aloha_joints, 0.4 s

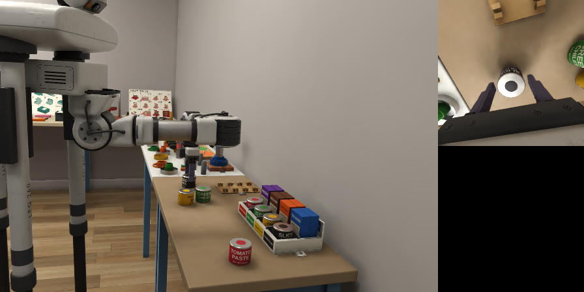R joints -8 91 -93 110 -90 87 -80, 452 421 48, 0 0 -100, 32 -95 0, 68. Torso joints 604. Base. Camera 621 -958 452, -4 98 -20, 100 6 6
[-0.147, 1.588, -1.615, 1.918, -1.570, 1.522, -1.403, 0.62, 0.604, 0.000, 0.000, 0.000]

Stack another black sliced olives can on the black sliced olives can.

[-0.147, 1.580, -1.628, 1.918, -1.583, 1.512, -1.402, 0.45, 0.604, 0.000, 0.000, 0.000]
